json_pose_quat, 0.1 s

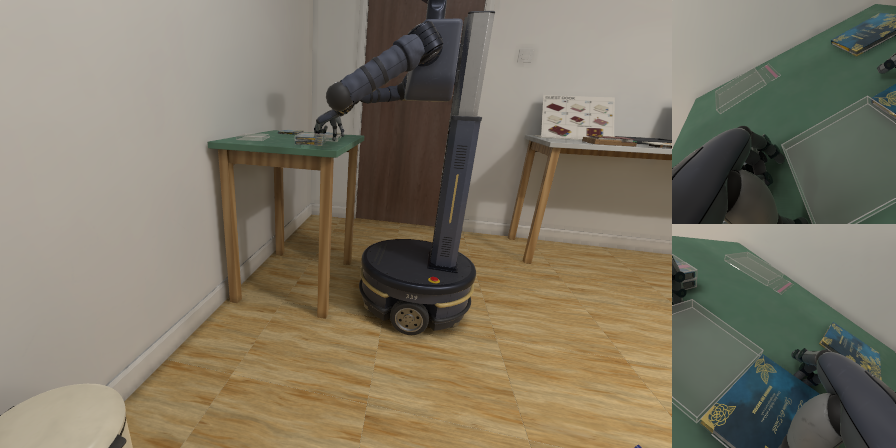R 518 -212 795, -3 23 -97, 94 34 5, 96, tips 18 -14 121, 24 128 112, 3 106 125, -12 102 123, -36 120 90. L 479 4 798, 6 -19 -98, -99 -16 -3, 44, tips 15 -6 124, 15 -88 126, 6 -44 74, -10 -40 66, -21 -39 60. Base. Camera -19 1538 956, 25 -91 -34, -96 -28 4
{"right": {"position": [0.518, -0.212, 0.795], "rotation": [0.078, -0.566, -0.816, -0.085], "gripper": 0.096, "thumb": [0.018, -0.014, 0.121], "index": [0.024, 0.128, 0.112], "middle": [0.003, 0.106, 0.125], "ring": [-0.012, 0.102, 0.123], "little": [-0.036, 0.120, 0.090]}, "left": {"position": [0.479, 0.004, 0.798], "rotation": [0.054, 0.755, -0.647, 0.087], "gripper": 0.044, "thumb": [0.015, -0.006, 0.124], "index": [0.015, -0.088, 0.126], "middle": [0.006, -0.044, 0.074], "ring": [-0.010, -0.040, 0.066], "little": [-0.021, -0.039, 0.060]}, "base": [0.000, 0.000, 0.000]}

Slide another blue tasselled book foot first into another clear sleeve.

{"right": {"position": [0.516, -0.200, 0.795], "rotation": [0.081, -0.570, -0.813, -0.088], "thumb": [0.015, 0.000, 0.124], "index": [0.024, 0.129, 0.111], "middle": [0.003, 0.102, 0.125], "ring": [-0.011, 0.090, 0.125], "little": [-0.036, 0.121, 0.087]}, "left": {"position": [0.479, 0.005, 0.797], "rotation": [0.056, 0.755, -0.647, 0.086], "index": [0.015, -0.087, 0.125]}}
